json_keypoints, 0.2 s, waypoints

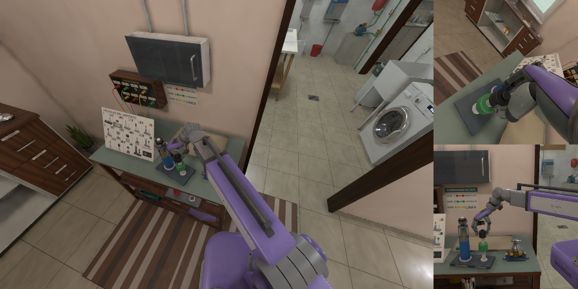R 504 430 202, 1 -1 -100, 5 100 -1, 43, tips 16 18 122, 24 76 123, 6 76 123, -9 31 78, -18 32 70. Base. Head 4 49. Camera 34 178 863, 65 4 -76, 7 -100 0
{"arm": {"points": [502.3, 430.7, 322.2, 502.2, 398.5, 202.4, 505.1, 461.4, 202.0], "thumb": [15.6, 17.9, 122.3], "index": [23.7, 75.6, 122.9], "middle": [5.9, 76.2, 122.9], "ring": [-8.5, 31.2, 78.2], "little": [-18.2, 32.2, 70.1]}, "base": [0.0, 0.0, 0.000], "head": [0.068, 0.856]}

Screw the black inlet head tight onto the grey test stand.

{"arm": {"points": [502.8, 429.7, 321.6, 504.4, 401.4, 201.6, 501.6, 458.4, 201.7], "thumb": [14.6, 17.9, 122.3], "index": [23.7, 70.6, 122.9], "middle": [5.9, 71.2, 122.9], "ring": [-8.6, 31.1, 77.8], "little": [-18.0, 32.4, 70.6]}, "base": [0.0, -0.2, 0.000]}
